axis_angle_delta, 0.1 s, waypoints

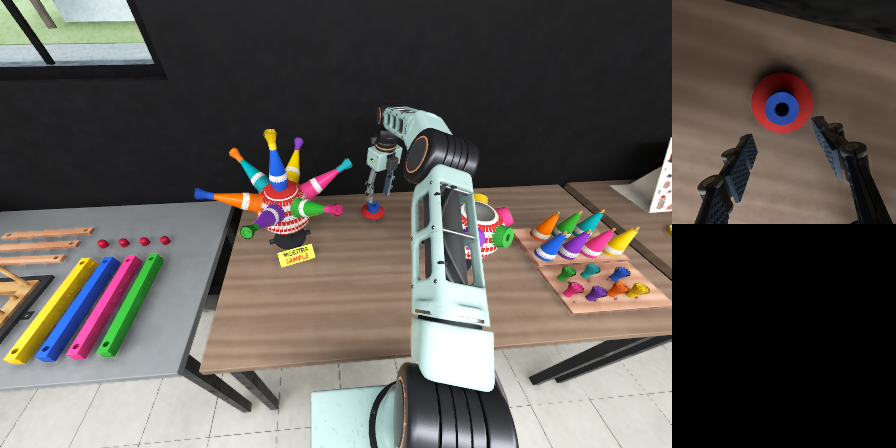R 702 -78 93, 0 0 -100, 47 -88 0, 66. Base. Camera 1 129 660, 70 -5 -71, -7 -100 0

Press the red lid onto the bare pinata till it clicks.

position: 0.9 0.7 -1.8; rotation: 0.02 -0.82 0.58 0.7
base: 0.0 0.0 0.0
